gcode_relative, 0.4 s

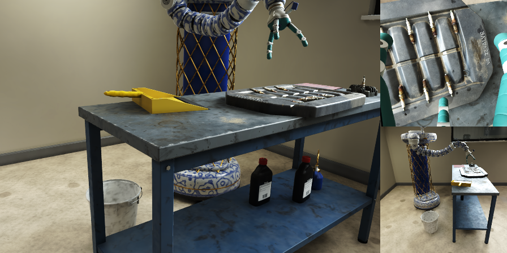R 859 371 1020, 52 17 -83, 13 -98 -12, 142, tips 0 -82 147, 71 41 147, -71 41 147. Camera 2146 177 1031, -96 -12 -26, -13 99 3

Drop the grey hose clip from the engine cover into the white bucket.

G91 G1 X28.3 Y-10.5 Z-22.2 A1.7 B0.2 C2.7 S142.1
